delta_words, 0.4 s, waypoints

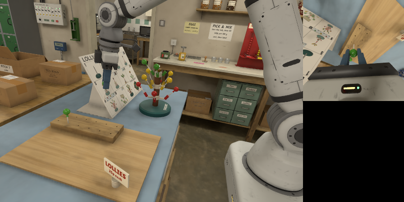R -148 215 587, -14 99 3, 33 8 -94, 23. Base. Camera 421, 3 42 91, 100 -8 0

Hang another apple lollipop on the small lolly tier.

R right 145 up 53 away 59 tipaway 3 tipleft 13 close 23 B500500500
